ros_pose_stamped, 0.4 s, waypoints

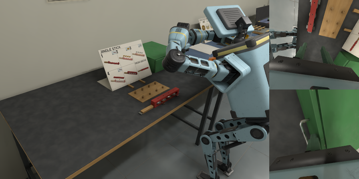R 657 -11 105, 42 3 -91, 91 0 42, 0. L 386 276 244, 0 0 -100, 100 2 0, 48. Base. Camera -336 1351 749, 62 -59 -51, -67 -74 3
right_pose: {position: {x: 0.6573, y: -0.0108, z: 0.1054}, orientation: {x: 0.688, y: 0.694, z: 0.159, w: 0.142}}
right_gripper: {position: 0.0000}
left_pose: {position: {x: 0.3862, y: 0.2760, z: 0.2442}, orientation: {x: 0.701, y: 0.713, z: -0.001, w: 0.000}}
left_gripper: {position: 0.0482}
base: {forward: 0.0000, left: 0.0000, turn_left: 0.000}

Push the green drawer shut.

right_pose: {position: {x: 0.6546, y: -0.0120, z: 0.1119}, orientation: {x: 0.688, y: 0.694, z: 0.158, w: 0.138}}
right_gripper: {position: 0.0003}
left_pose: {position: {x: 0.3856, y: 0.2792, z: 0.2444}, orientation: {x: 0.701, y: 0.713, z: -0.001, w: 0.000}}
left_gripper: {position: 0.0882}
base: {forward: -0.0001, left: -0.0005, turn_left: 0.000}
